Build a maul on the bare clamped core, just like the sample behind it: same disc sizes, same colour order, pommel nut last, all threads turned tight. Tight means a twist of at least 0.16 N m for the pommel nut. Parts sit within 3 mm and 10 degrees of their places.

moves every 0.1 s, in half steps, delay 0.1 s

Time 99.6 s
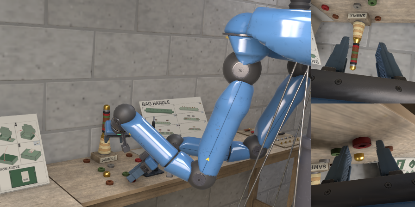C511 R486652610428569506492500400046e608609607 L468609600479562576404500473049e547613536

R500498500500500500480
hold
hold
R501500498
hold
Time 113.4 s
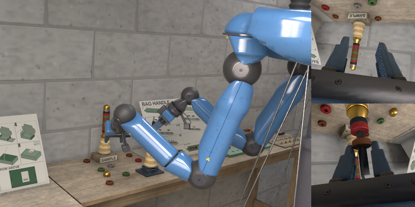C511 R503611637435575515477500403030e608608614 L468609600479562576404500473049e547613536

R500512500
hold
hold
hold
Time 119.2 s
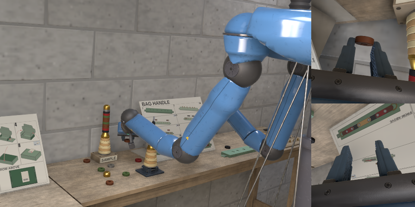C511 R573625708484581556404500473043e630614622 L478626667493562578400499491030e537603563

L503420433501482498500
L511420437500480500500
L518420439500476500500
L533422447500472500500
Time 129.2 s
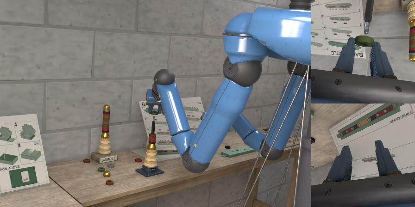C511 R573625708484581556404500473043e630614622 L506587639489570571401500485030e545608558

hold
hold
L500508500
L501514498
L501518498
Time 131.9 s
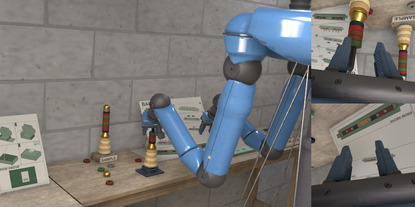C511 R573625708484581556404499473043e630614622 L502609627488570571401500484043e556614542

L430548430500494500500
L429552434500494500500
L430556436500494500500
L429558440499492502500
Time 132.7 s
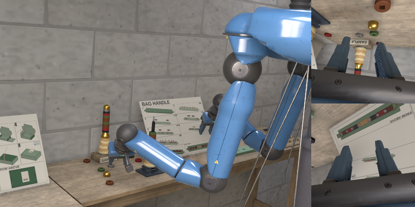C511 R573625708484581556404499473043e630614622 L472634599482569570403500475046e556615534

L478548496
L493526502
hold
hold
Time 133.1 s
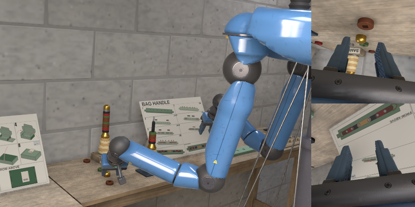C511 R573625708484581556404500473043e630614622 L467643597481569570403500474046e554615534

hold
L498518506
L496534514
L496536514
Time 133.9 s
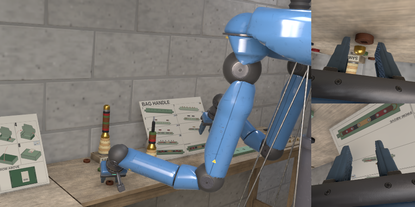C511 R573625708484581556404500473043e630614622 L467651600481569569404500474046e554614535

hold
L500500500500500500480
hold
hold
hold
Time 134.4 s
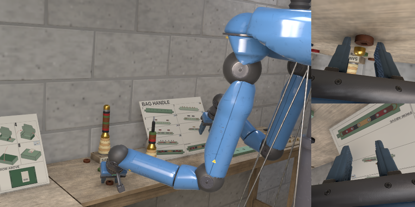C511 R573625708484581556404500473043e630614622 L466652601481569569404500474036e554614535

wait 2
L501498498500500500495
hold
L502500501
hold
L500500500
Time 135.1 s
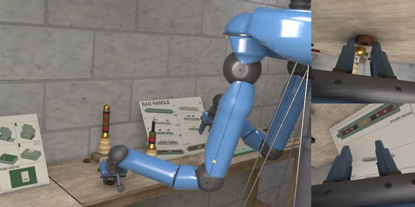C511 R573625708484581556404500473043e630614622 L467652601481569569404500474030e554614535

hold
hold
hold
L501498498
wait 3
L503476505
L510448511
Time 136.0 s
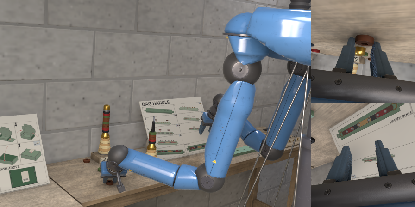C511 R573625708484581556404500473043e630614622 L467652600481569569404500474030e554614535

L521424522
L533412533500500500500
L539408539500498500500
L543410542
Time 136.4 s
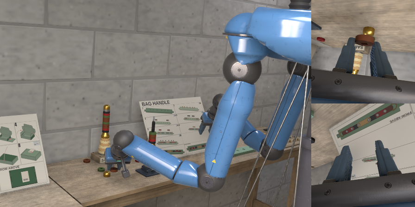C511 R573625708484581556404500473043e630614622 L471636605480570569404499473030e554614536

L545410543
L547410541500500500500
L547412541500498500500
L549412542
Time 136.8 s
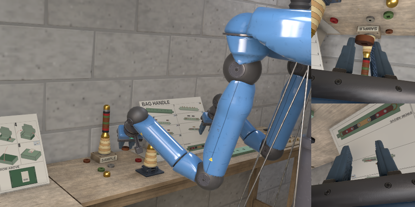C511 R573625708484581556404500473043e630614622 L481617614479570569404499472030e553614539

L551416542
L553418543501500498500
L556422548501498498500
L559430551
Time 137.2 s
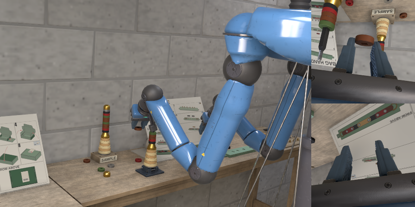C511 R573625708484581556404500473043e630614622 L492598624479570568404500471030e548612547

L559446551
L551466549500498500500
L533488540
L516504527
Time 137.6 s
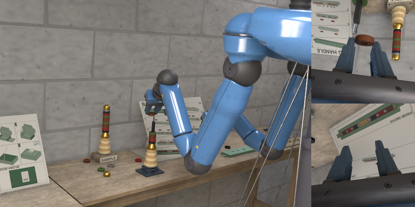C511 R573625708484581556404500473043e630614622 L505586636478570568405500469030e547609559

L505506514
hold
L501500498
hold
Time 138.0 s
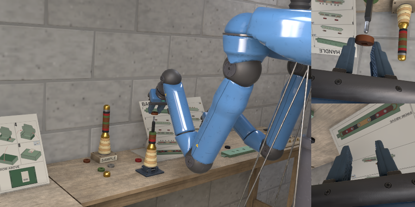C511 R573625708484581556404500473043e630614622 L506587639478570568405500469030e547609559

L500500500
hold
L500504500
L500510500
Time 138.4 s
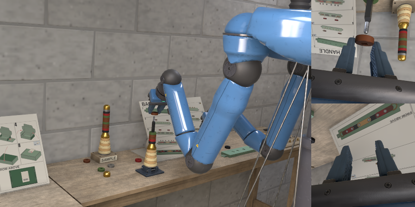C511 R573625708484581556404500473043e630614622 L506587639478570568405500469030e548609559

L500516500
L500520500
L500524500
L500530500
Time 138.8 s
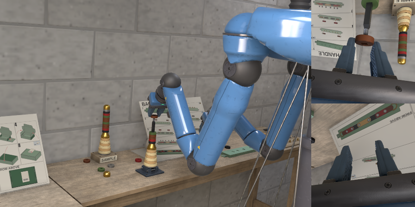C511 R573625708484581556404500473043e630614622 L506591639478570568405500469030e549610557

L500534500
L500534500
L501536498
L501540498
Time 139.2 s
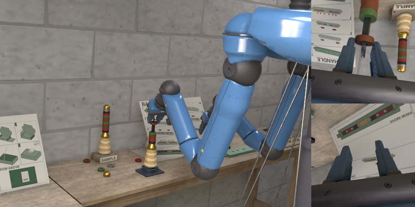C511 R573625708484581556404500473043e630614622 L506598639478570568405500469030e552612552

L501538498
L500528500
L500518500500500500513
hold
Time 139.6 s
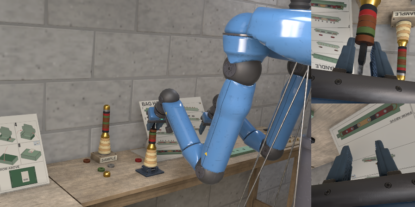C511 R573625708484581556404500473043e630614622 L506606639478570568405500469030e556613548

hold
hold
hold
hold
L504490478
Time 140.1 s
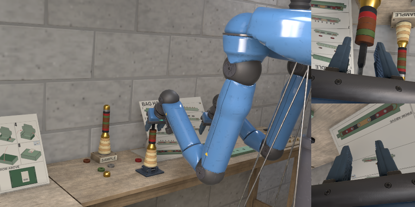C511 R573625708484581556404500473043e630614622 L506606639478570568405500469043e556613547

L502484455
L479492441
L452504440500498500497
L427518464500496500500
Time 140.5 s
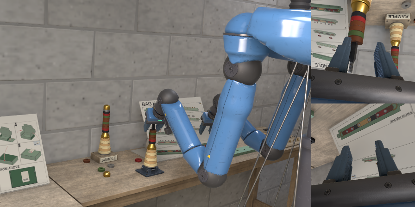C511 R573625708484581556404499473043e630614622 L503604629478570568405500469043e557614543

L412530495500494500500
L408534519500492500500
L411536530499490502500
L415536533499490502500
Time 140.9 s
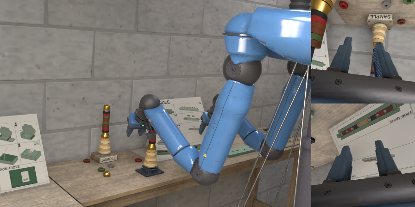C511 R573625708484581556404500473043e630614622 L484611628475570567406500465040e552613544

L416536536500492500500
L417540538500492500500
L419542539499490502500
L419544541499490502500
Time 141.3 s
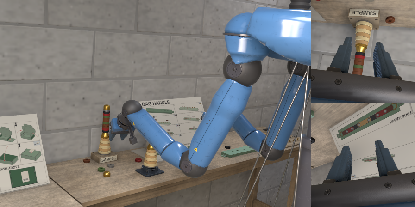C511 R573625708484581556404500473043e630614622 L465620636471570565409500459040e542609551

L421544541500492500500
L423544542500492500500
L423546542499492502500
L427552541499492502500
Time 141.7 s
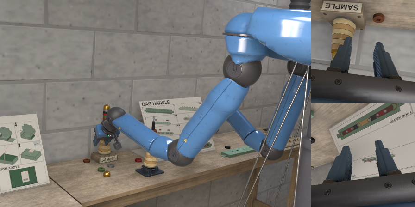C511 R573625708484581556404500473043e630614622 L448630645467570563412500453040e531603558

L436556539499492502500
L457550530
L478538521500498500500
L493520511
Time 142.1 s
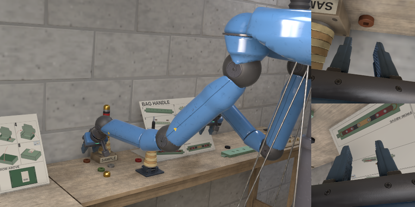C511 R573625708484581556404500473043e630614622 L435641651464570562414500450040e521594566

L499504504
hold
hold
L498518508
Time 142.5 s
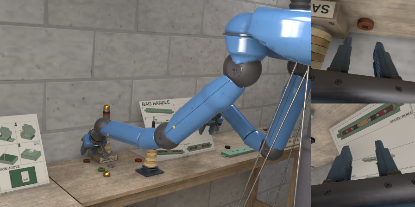C511 R573625708484581556404500473043e630614622 L435643652464570562414500449040e519592568

L494536513
L494536513
L496530509
L497520505
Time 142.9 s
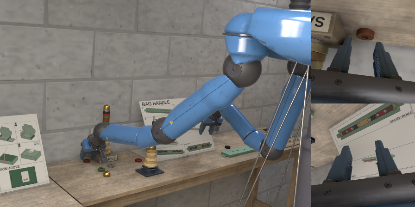C511 R573625708484581556404500473043e630614622 L434649655464570562414500449040e517588570

L499512504
hold
hold
hold
L500500500500500500486
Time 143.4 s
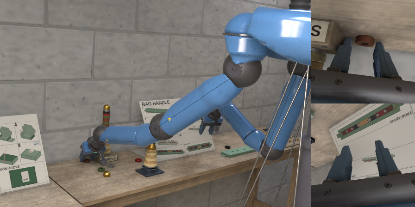C511 R573625708484581556404500473043e630614622 L434652655464570562414500449040e514585572

hold
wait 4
L500498500500500500495
hold
hold
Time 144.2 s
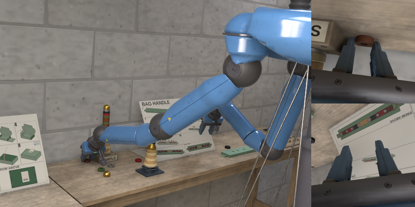C511 R573625708484581556404500473043e630614622 L433652655464570562414500449030e514585572

hold
L505478497
L510452494
L521432489
L531418483
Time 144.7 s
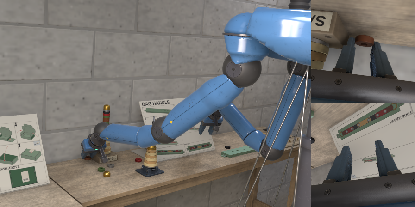C511 R573625708484581556404500473043e630614622 L434647655464570562414500449030e517589570

L542416482
L548418482500498500500
L557422482
L565426482
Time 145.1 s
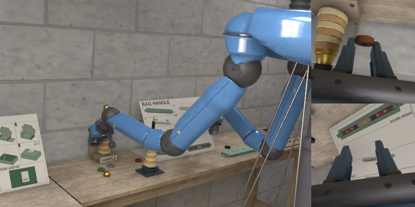C511 R573625708484581556404500473043e630614622 L443629651463570561414499449030e526598565

L571434482
L577440481500498500500
L579444482
L581446484500498500500
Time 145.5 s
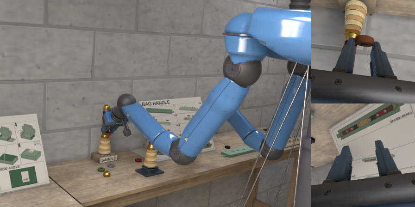C511 R573625708484581556404500473043e630614622 L458614647462570561415499448030e535604561

L581446484
L581446482501498498500
L581446482501498498500
L581446484500498500500
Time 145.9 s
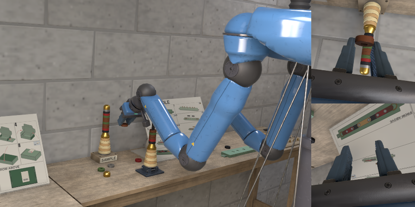C511 R573625708484581556404500473043e630613622 L476602643461569560416500446030e542607559

L583446485500498500500
L583450485500498500500
L576458487500498500500
L565470490500498500500
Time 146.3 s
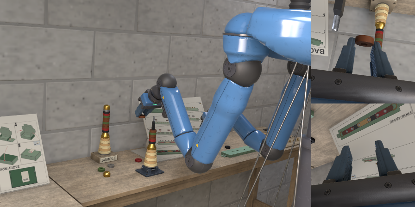C511 R573625708484581556404500473043e630614622 L494590639459569560417499444030e548609559

L546488498499498498500
L528502503
L511504505500500500500
L503502503
